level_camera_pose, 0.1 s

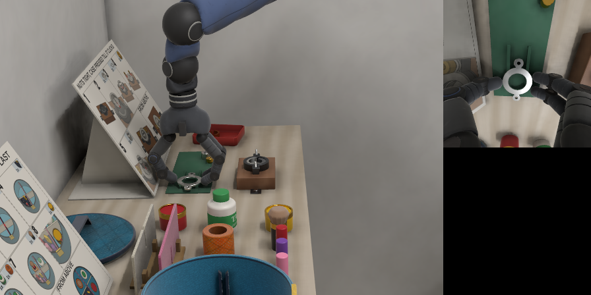R -103 644 1500, 1 100 0, 100 -1 -7, 54, tips 0 -39 164, 15 38 165, -15 38 165. Base. Camera 1459, -2 36 93, 100 5 0
R474661625501600500600499493054t500500500i500500500m500500500 B500500500

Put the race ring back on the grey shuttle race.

hold
